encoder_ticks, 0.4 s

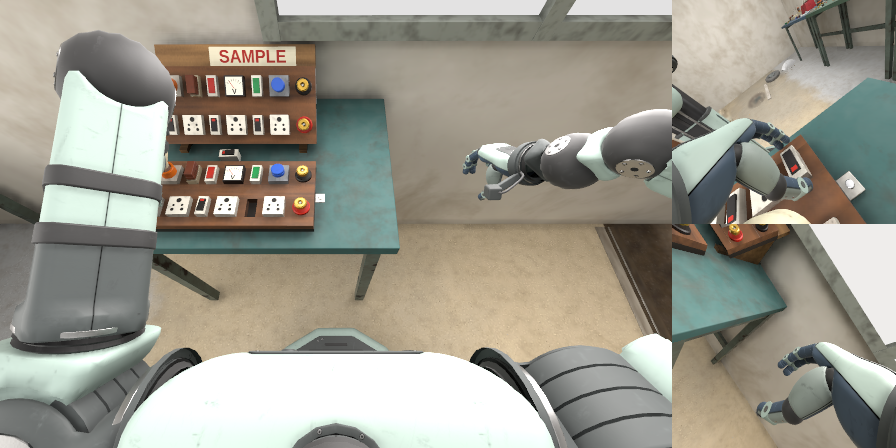R joints 142 68 40 130 53 14 -45, 447 -278 102, 0 0 -100, 98 17 0, 49, tips 12 8 104, 20 70 105, 5 70 105, -8 34 55. L joints 113 -6 -43 78 -47 -72 -159, 431 387 54, -3 27 -96, 100 3 -2, 53, tips 14 -8 104, 20 -73 105, 5 -74 105, -9 -34 51. Torso joints 659. Base. Head 0 63. Camera 117 -1 572, 45 0 -89, 0 -100 0
3664,2821,2505,3526,2652,2203,1537,49,12,8,104,20,70,105,5,70,105,-8,34,55,3336,1983,1558,2934,1509,1231,234,53,14,-8,104,20,-73,105,5,-74,105,-9,-34,51,659,0,0,2048,2047,2765

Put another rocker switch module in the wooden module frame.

3664,2820,2505,3526,2652,2203,1537,49,12,8,104,20,70,105,5,70,106,-8,34,55,3350,2065,1560,2881,1359,1213,274,49,13,-8,104,20,-71,105,5,-71,105,-9,-34,55,659,0,0,2048,2048,2765
